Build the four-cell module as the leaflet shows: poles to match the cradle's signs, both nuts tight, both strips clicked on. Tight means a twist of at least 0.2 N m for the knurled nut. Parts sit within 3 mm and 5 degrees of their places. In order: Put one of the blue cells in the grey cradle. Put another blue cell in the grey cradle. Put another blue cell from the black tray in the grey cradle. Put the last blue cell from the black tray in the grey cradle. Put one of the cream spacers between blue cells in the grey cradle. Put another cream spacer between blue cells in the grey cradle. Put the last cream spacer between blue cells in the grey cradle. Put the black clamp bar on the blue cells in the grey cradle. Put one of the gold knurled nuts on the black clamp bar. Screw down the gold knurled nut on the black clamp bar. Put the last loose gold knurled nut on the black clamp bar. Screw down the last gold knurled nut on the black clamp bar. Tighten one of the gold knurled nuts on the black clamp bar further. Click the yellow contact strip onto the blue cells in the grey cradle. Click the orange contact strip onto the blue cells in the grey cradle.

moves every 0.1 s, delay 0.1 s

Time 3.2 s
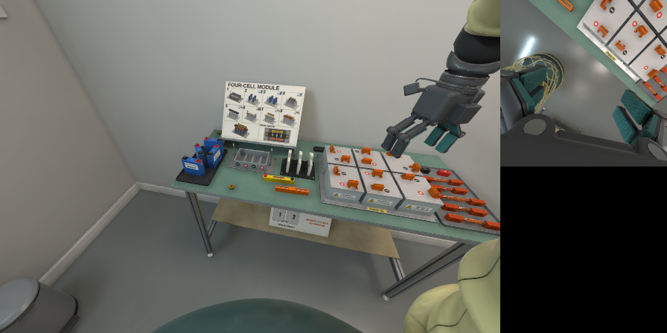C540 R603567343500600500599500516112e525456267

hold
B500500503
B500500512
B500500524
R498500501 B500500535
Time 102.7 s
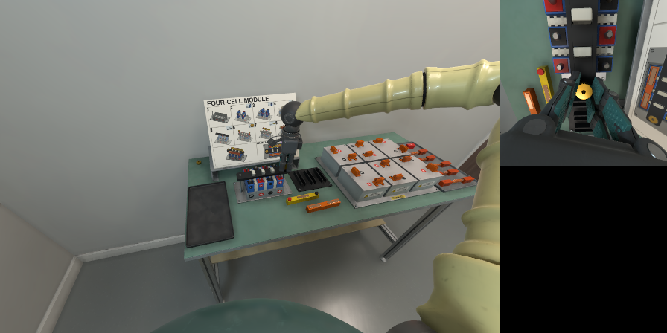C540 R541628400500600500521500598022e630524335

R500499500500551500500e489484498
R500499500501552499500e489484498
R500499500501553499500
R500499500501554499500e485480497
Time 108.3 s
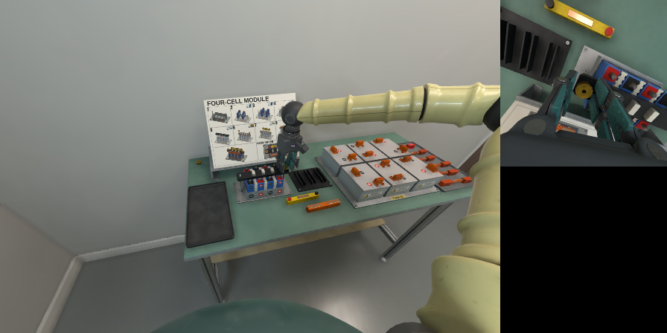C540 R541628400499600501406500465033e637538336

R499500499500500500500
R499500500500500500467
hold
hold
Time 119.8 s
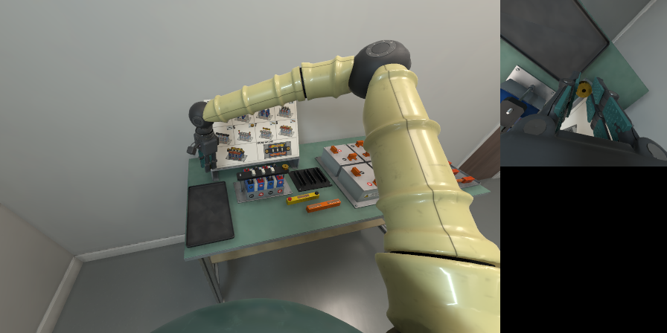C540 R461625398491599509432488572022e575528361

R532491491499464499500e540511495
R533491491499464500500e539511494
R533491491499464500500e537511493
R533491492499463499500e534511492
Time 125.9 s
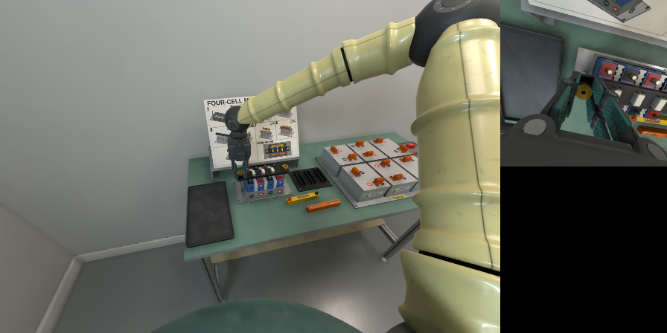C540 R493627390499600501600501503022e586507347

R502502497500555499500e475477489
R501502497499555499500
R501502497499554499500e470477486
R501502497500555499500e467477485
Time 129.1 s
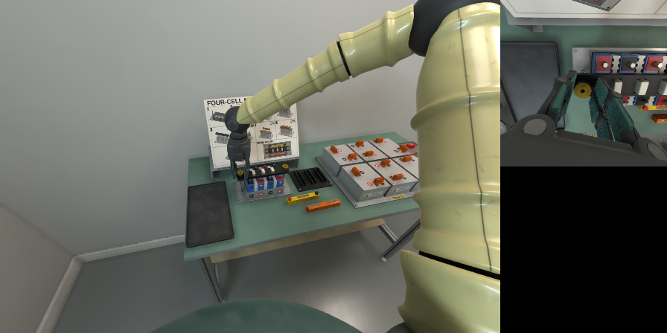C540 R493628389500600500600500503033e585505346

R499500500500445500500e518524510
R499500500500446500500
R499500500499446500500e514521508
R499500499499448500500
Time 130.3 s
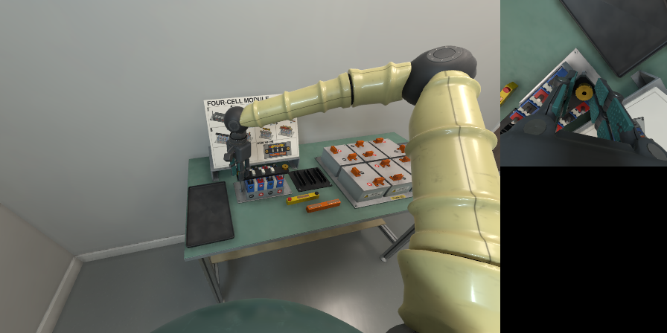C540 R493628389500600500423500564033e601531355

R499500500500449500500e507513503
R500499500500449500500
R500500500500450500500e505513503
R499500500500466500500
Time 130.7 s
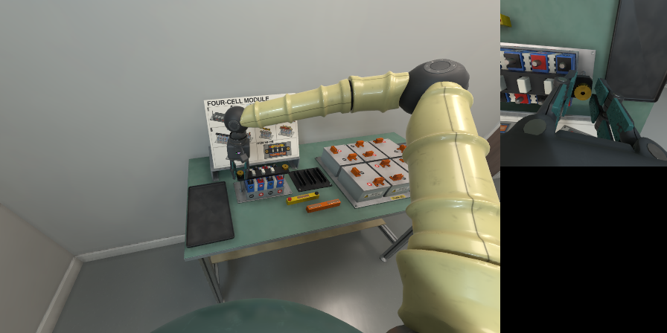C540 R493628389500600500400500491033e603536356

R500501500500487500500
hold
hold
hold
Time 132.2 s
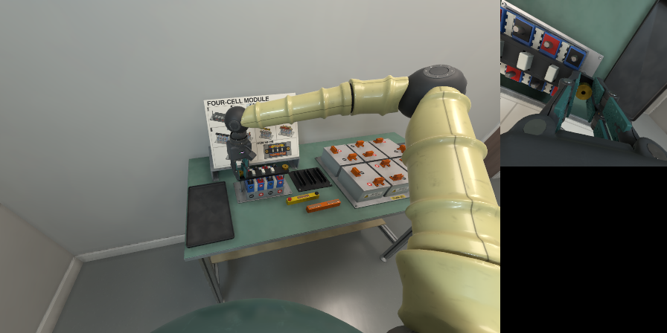C540 R493628390500600500408500462022e604538357

R500500498500545500500
R501500498500551500500e496488497
R500500498500552500500
R501500498500553500500e495487497
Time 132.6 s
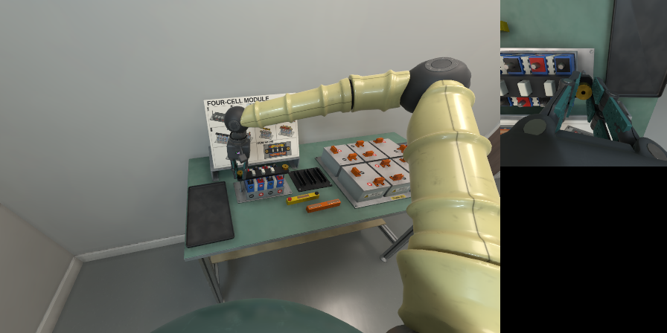C540 R493628390500600500402500518022e603534356

R501500498500553500500
R502500498500553500500e494487496
R502500498500552500500
R502500498500552500500e493485495
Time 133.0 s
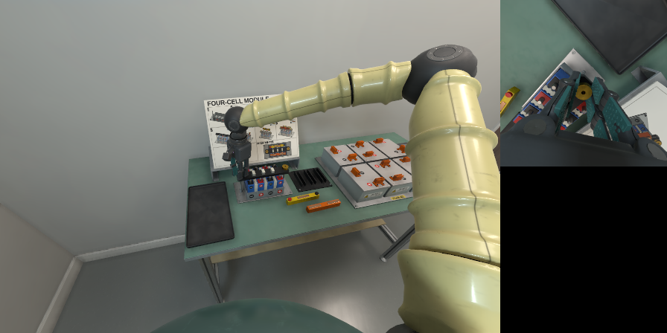C540 R493628390500600500444500583022e600529354

R502500498500552499500
R502500497500553499500e491483495
R502500497500553499500
R502500497500553499500e489481493
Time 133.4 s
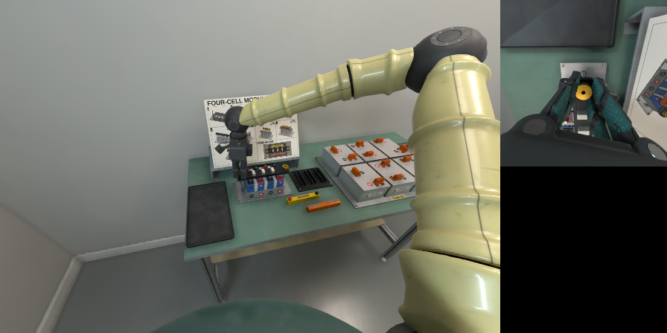C540 R493628390499600500519500598022e597522352

R502500497500554499500
R502500497500555499500e486479492
R502500497500555499500
R502500497500555500500e482477491
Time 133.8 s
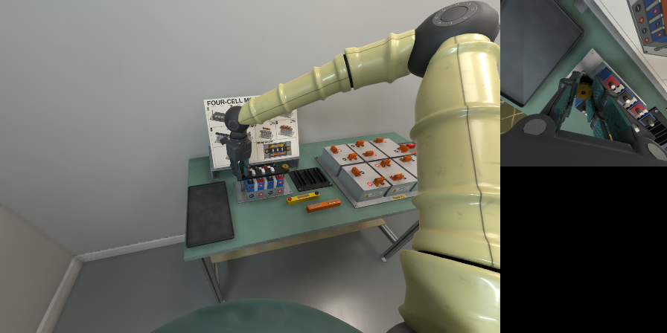C540 R493628390500600501584500554022e591513349

R502500497500555499500
R502500497499554499500e478477489
R502500497499555500500e478478488
R502500497500555499500e474476487
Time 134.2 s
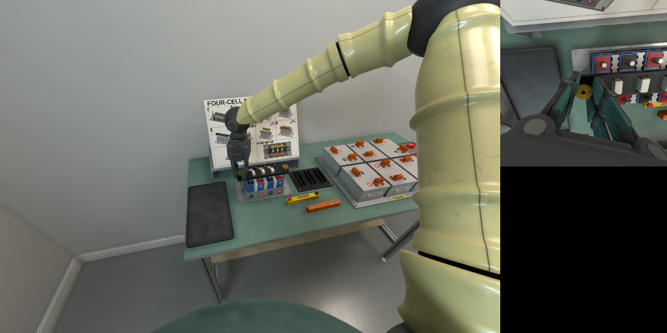C540 R493628390499600500597501475022e582503345

R502500497500555499500
R502500497500555499500e469476484
R502500497500555499500
R502500497500555499500e464478483
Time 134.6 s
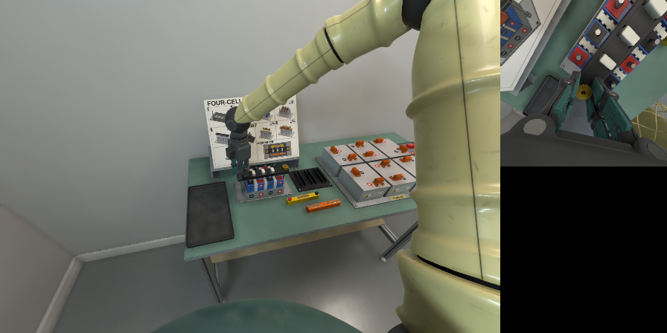C540 R493628390499600500546501411022e570493339

R502500497500555499500
R502500497500551499500e463483482
R502500497500546499500
R503500497500540499500
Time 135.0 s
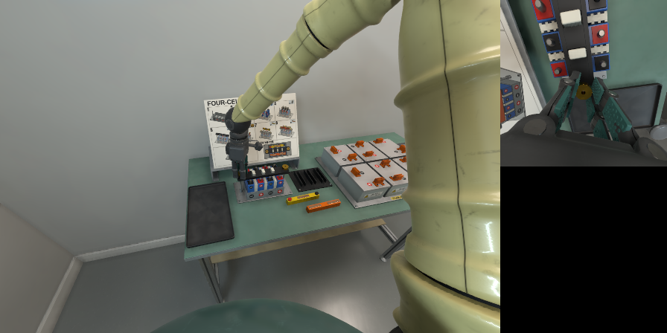C540 R493628390499600500469500405022e555484332

R503500498500523499500e474492489
hold
hold
R503500498499501499515
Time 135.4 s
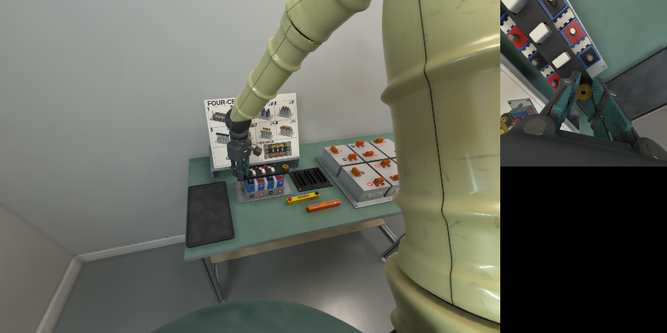C540 R493628390499600501437500423022e546481327

R503500498499501499511
R502500498
hold
R499500500
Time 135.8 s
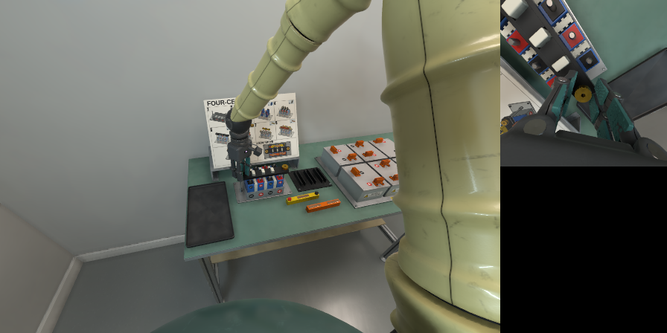C540 R493628389499600500436499423033e545481327

R499500500500485500500
R499500500500463500500e525508512
R500500500500450500500e536513517
R500500500500446500500e540517518
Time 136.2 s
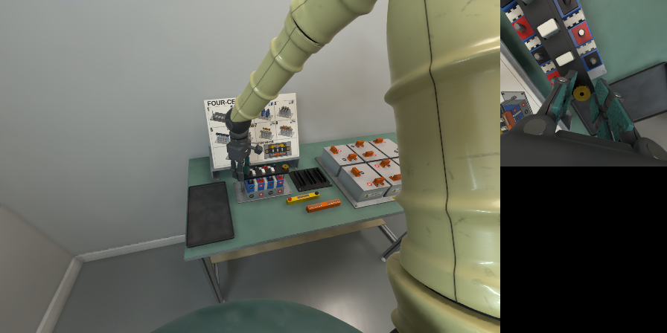C540 R493628389500600500458500409033e550483330

R500500500500446500500
R499500500499446500500e537521518
R499499500499446500500
R500500500499446500500e534524516
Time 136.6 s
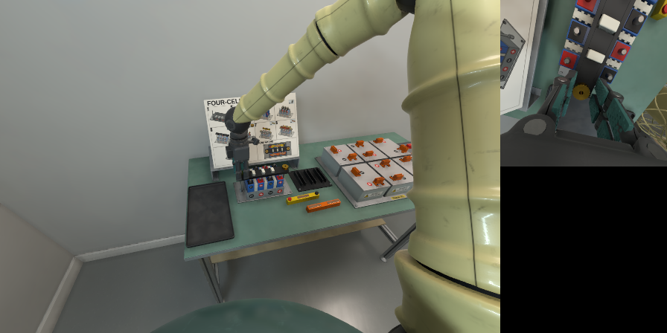C540 R493628389500600500539500408033e567490337

R500500500500446500500
R500500500500446501500e530525514
R499500499499446500500
R500501500499446500500e523525513
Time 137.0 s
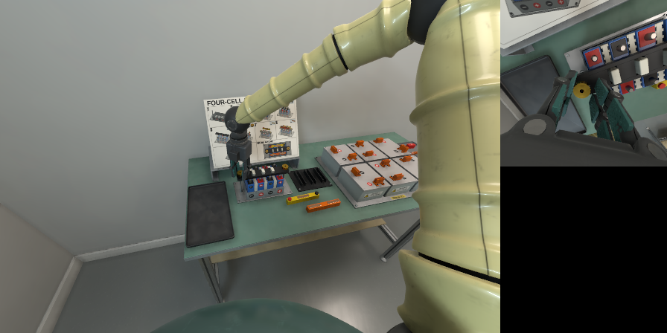C540 R493627389500600500594500466033e581501344

R498500500500446500500e522526512
R499500500500447500500
R499500499499446500500e517522509
R499500499499446500500
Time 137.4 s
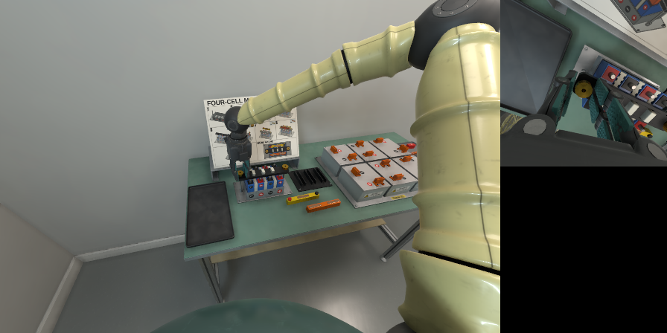C540 R493628389500600500589500546033e589511348

R500500500500447500500e514521508
R499500500500448500500
R499500500500448500500e511519506
R499500500500448500500
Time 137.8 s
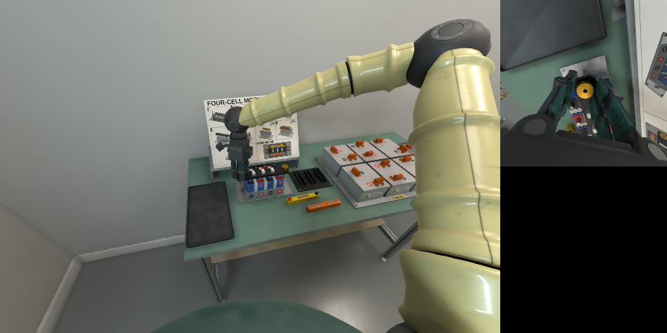C540 R493628389500600500527500596033e595520352

R500500500499449500500e510518505
R500499500499448500500
R500500499500448500500e508517505
R499500499500449500500
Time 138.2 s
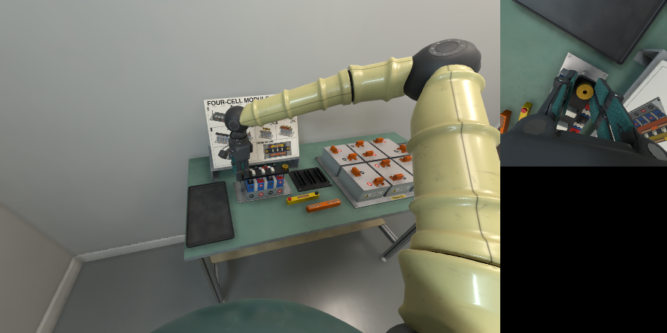C540 R493628389500600500450500587033e600527354

R499501500500449500500e506514504
R499500500500449500500
R500500500499448500500e506514503
R500499500499448500500
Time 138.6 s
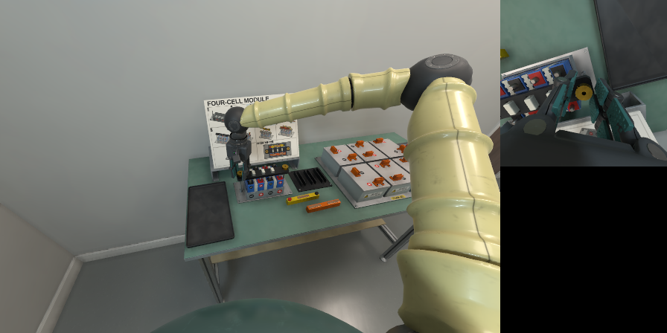C540 R493628389500600500404500527033e602534356

R500501500500452500500e505513503
R499500500500471500500
R500500499500490500500
hold
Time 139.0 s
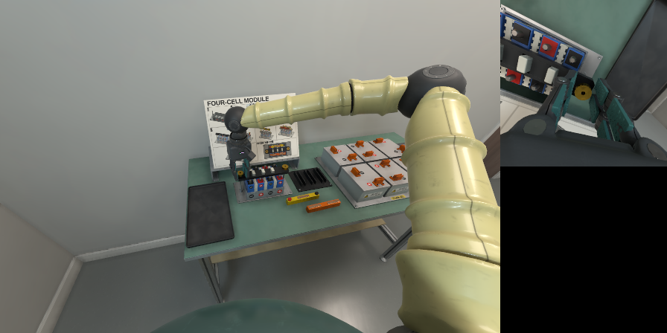C540 R493628389500600500407500463033e604539357

hold
R499500500500500500467
hold
hold
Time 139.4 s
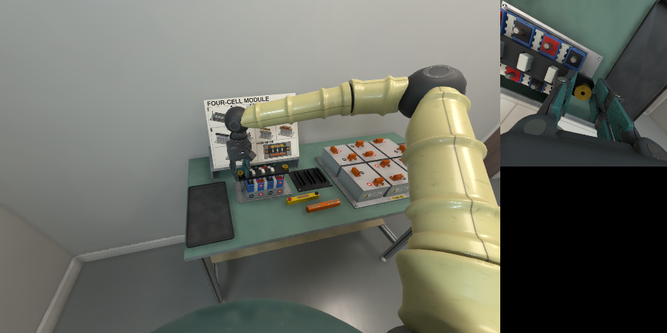C540 R493628389500600500408500462031e604538357

hold
R500499498500504500500
R500500498500522500500e499496499
R500500498500541500500
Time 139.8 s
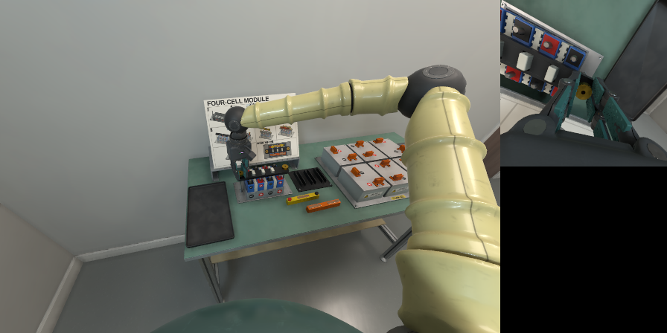C540 R493628390500600500407500464022e604538357

R500500498500550500500e496488497
R500500498500553500500
R501500498500553500500e496487496
R501500498500552500500
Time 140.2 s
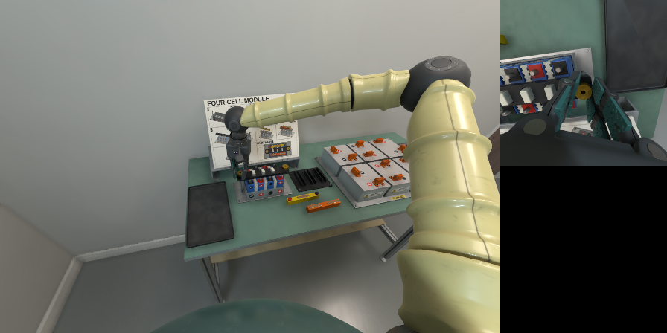C540 R493628390500600500405500532022e602533355

R502500498500553500500e495486496
R502500498500553500500e495487496
R502500498500552499500
R502500498500553499500e492484495
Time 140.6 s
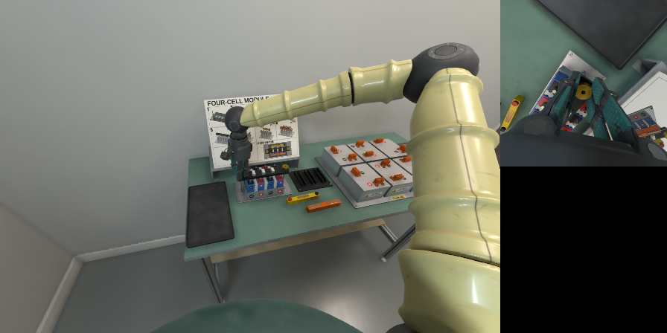C540 R493628390499600500455499589022e600527354

R502500498500553499500
R502500497500553499500e491482494
R502500497500553499500
R502500497500554499500e488480493
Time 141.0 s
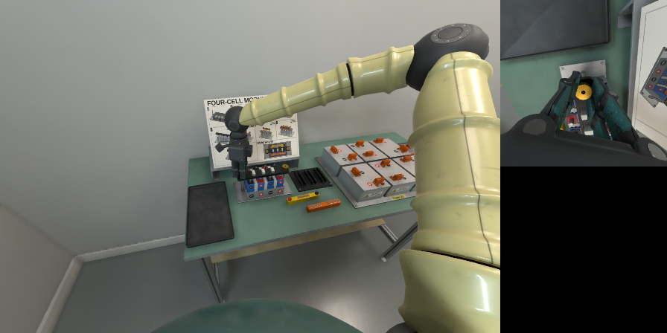C540 R493628390499600501532500595022e596520352

R502500497500554500500
R502500497499555500500e485478491
R502500497499555499500e482478491
R502500497499555499500
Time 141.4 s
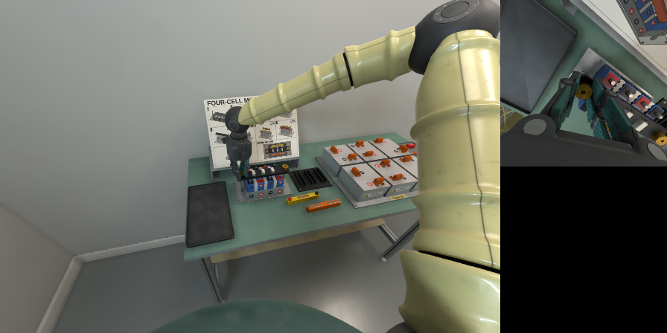C540 R493628390499600501591501541022e590511348

R502500497499555499500e478476490
R502500497500555499500e477477489
R502500497500555499500
R502500497499555499500e472476486
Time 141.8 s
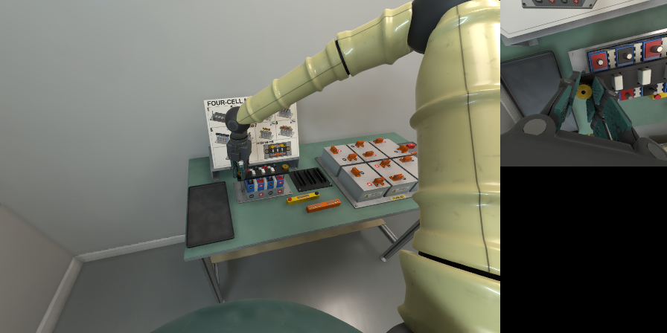C540 R493628390499600501592501461022e581501344

R502500497499556499500
R502500497500556499500e467477484
R502500497500555499500
R502500497500555499500e462479482
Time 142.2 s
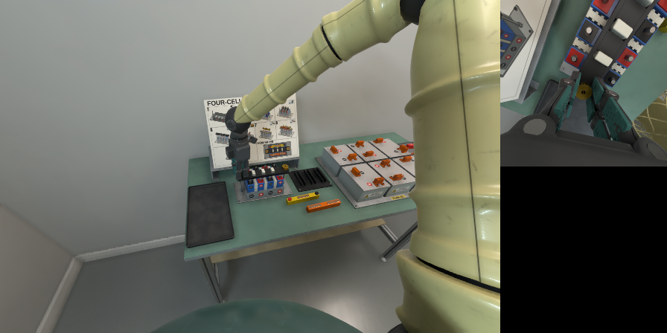C540 R493628390499600500533501406022e568491338

R502500497500553499500
R502500497499548499500e464485483
R503500497499543499500
R503500498499528499500
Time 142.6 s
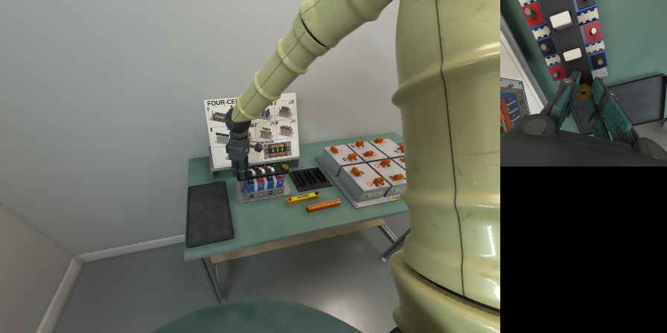C540 R493628390499600501457500410022e553483330

R503500498499511499500e484495494
R503500498499503499500
hold
R503500498499500499515
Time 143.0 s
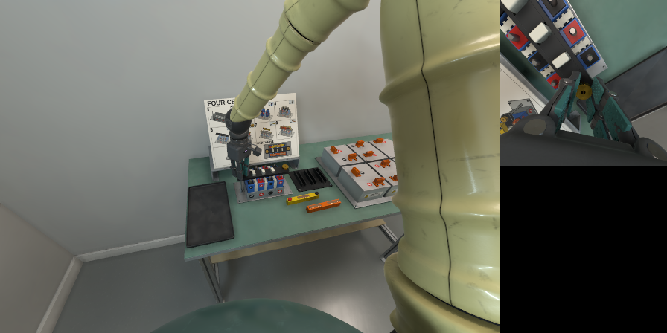C540 R493628390499600501436500423022e545481327

R503500498499500499511
hold
R500499499500500499500
R499500500500499499500
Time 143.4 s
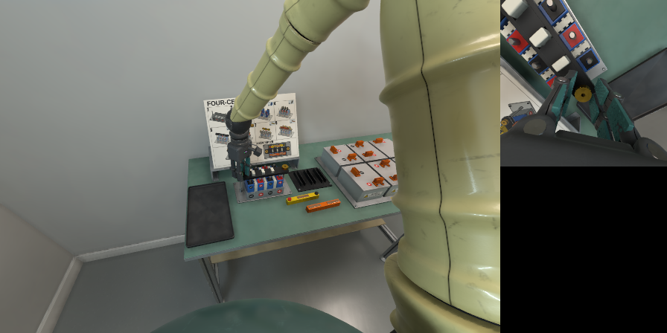C540 R493628389499600500436500423033e544481327

R499500500500482500500e516505507
R500500500500459500500
R501500500499448500500e540515518
R500500500499446500500
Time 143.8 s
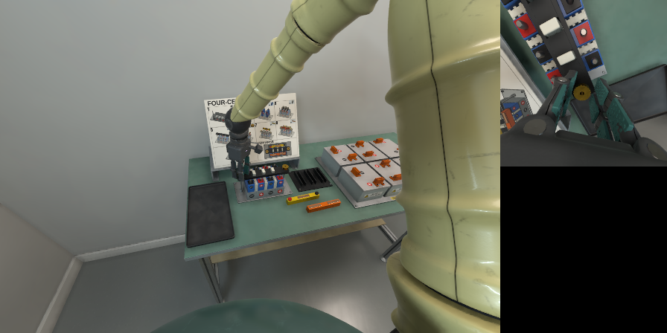C540 R493628389500600500462500408033e550482329

R499500500500446501500e540519519
R499500499500446500500
R500500500499446500500e535523517
R499500500499446500500e535526517
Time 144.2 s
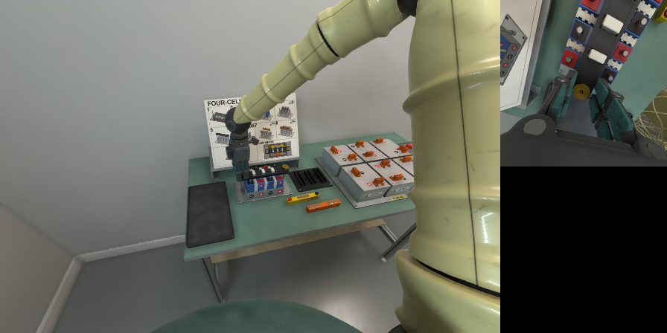C540 R493628389500600500542500409033e567491337

R500500500499447500500
R500500500500446500500e528525514
R499500500500446501500
R500500500499446500500e524525512
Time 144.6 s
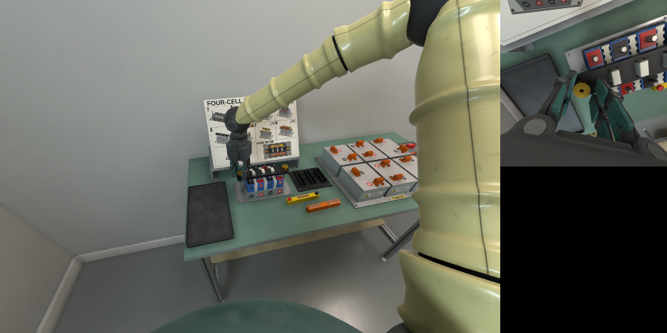C540 R493628389500600500595500470033e581501344

R499500499499446500500
R498500499500446500500e518523510
R499500500500446500500
R500501500499446500500e515522508
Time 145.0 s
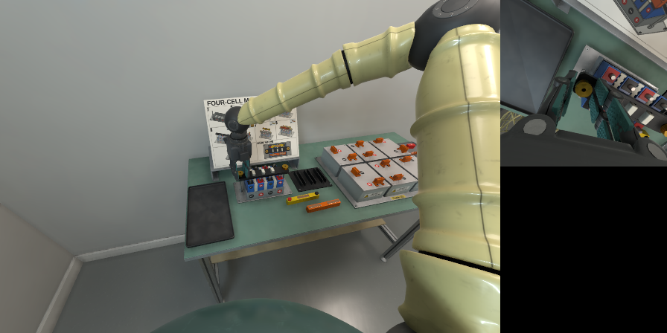C540 R493628389500600500587500550033e590512349

R500500500499447500500
R499500500500448500500e512519507
R499499500500448500500
R499500499500448500500e510518506
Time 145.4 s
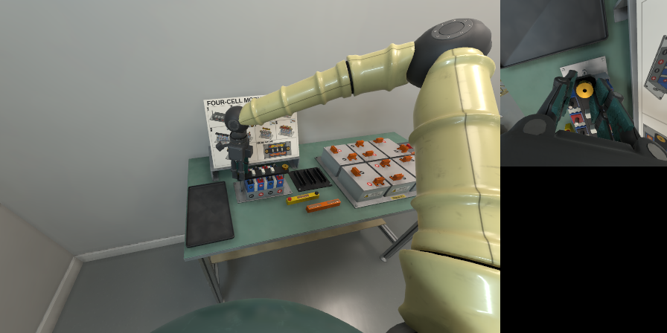C540 R493628389500600500523500597033e596521352

R499500500500449500500
R500500500500449500500e508516504
R499500499499448500500
R500501499499448500500e507516504
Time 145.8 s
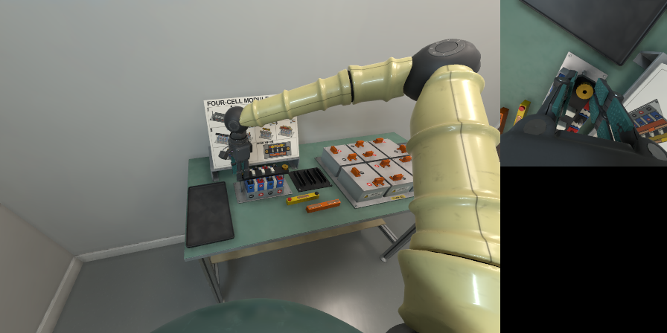C540 R493628389500600500447500585033e600528354

R500500500500448500500e508516504
R500500500500449500500
R499500500500449500500e505513503
R499499500500448500500
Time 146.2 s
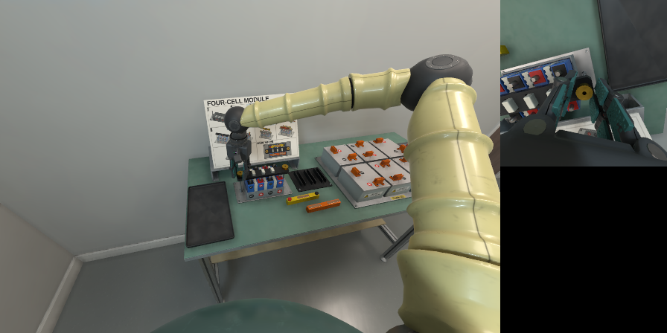C540 R493628389500600500403500523033e602534356

R500500500500454500500e504513503
R500499500500474500500
hold
hold
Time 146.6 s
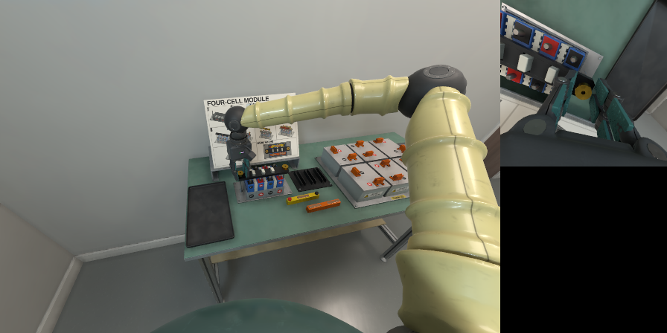C540 R493628389500600500407500462033e604539357

R499500499500501500467
hold
R500500500500500500500
hold
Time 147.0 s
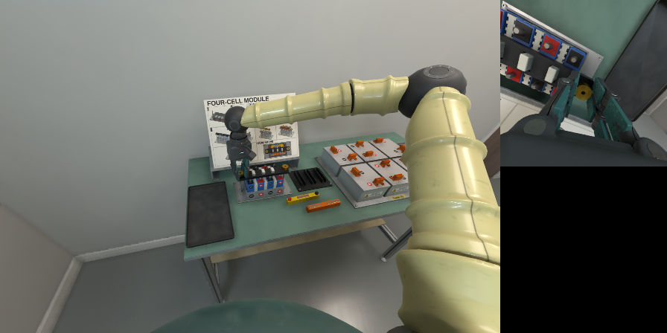C540 R493628389500600500408500462024e604538357

hold
R499500500500516500500
R499500500500537500500e497491498
R500500500500548500500
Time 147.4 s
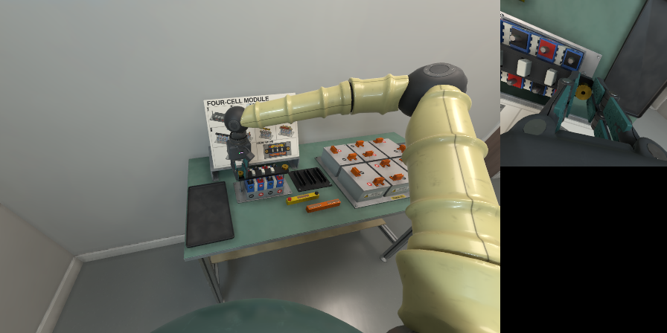C540 R493628389500600500402500478024e604537357

R500500500500551500500e496488497
R500500500500552500500e496488497
R502500500501552500500e496487496
R502500499501552500500
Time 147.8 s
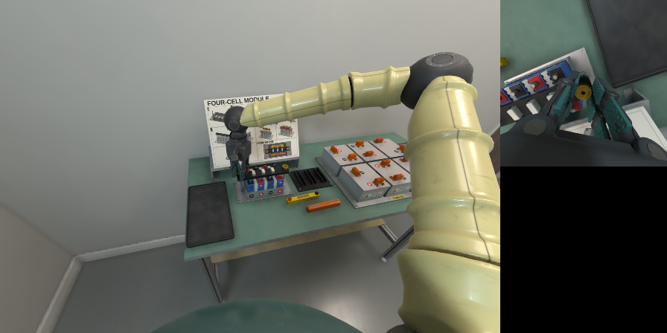C540 R493628389500600500415500553024e602532355

R502500499500552500500e494485496
R502500498499552499500e493485496
R502500498499552499500e492485496
R502500498499552499500
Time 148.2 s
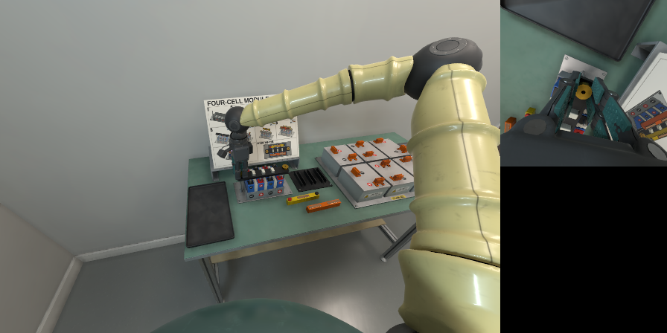C540 R493628390499600500479499598022e599526353

R502500498499551499500e490483495
R502500497499552499500e490483494
R502500497499553499500e488481493
R502500497499554499500e486480493
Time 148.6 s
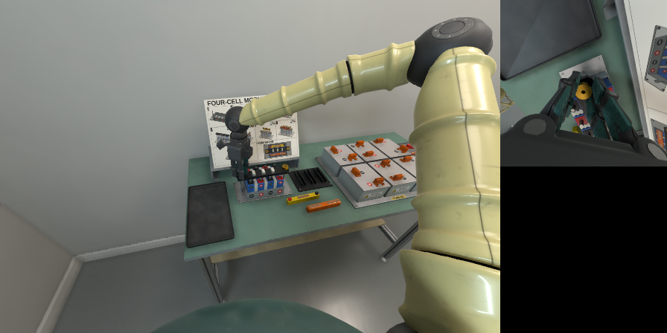C540 R493628390499600500554500584022e595519351

R502500497500555499500e485479492
R502500497500554499500
R502500497499553499500e480477490
R502500497499554499500e479477490
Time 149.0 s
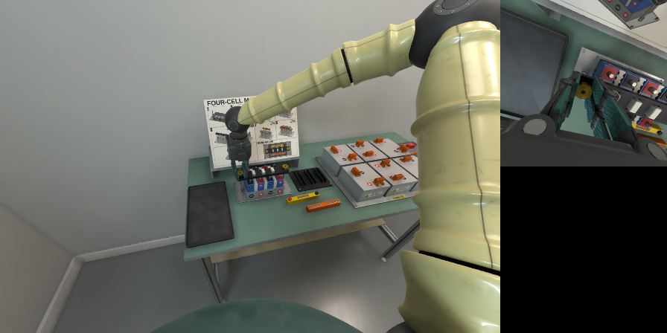C540 R493628390499600501599501517022e588509348

R502500497499554499500e477476489
R502500497499555499500e474476488
R502500497499555499500e472476486
R502500497500554499500e469476485
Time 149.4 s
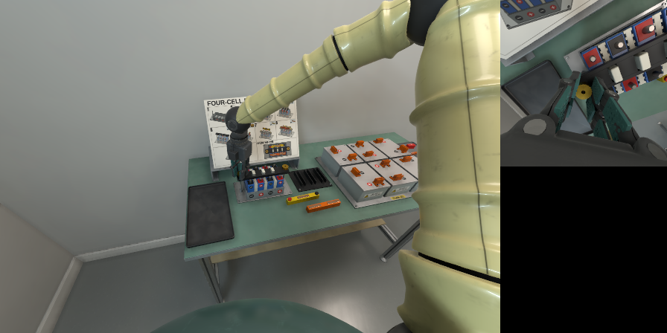C540 R493628390499600500579501438022e579499343

R502500497500554498500
R502500497499554498500e464477484
R502500497499554499500
R502500497500554499500e462481482
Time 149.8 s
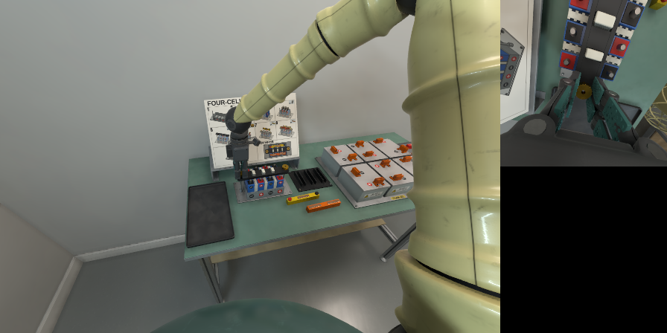C540 R493628390499600500509501400022e565489336

R502500497500549498500
R502500497499544498500
R502500498499532499500
R503500498500515499500
